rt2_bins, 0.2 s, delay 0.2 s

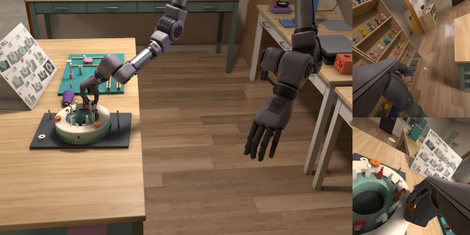R 508 -407 90, 1 0 -100, 28 -96 1, 20, tips 13 26 124, 22 60 125, 5 63 126, -12 43 56, -28 40 51. L 593 424 327, 0 0 -100, -100 0 0, 96, tips 15 12 123, 26 -105 124, 5 -106 125, -16 -106 122, -40 -102 103. Base. Camera 1398 749 947, -66 -51 -55, -62 78 3

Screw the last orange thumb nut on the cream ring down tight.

0 128 128 128 128 128 128 152 129 125 128 129 135 128 128 133 128 128 127 131 128 127 131 128 128 128 128 128 128 0 128 128 128 128 128 128 128 128 128 128 128 128 128 128 128 128 128 128
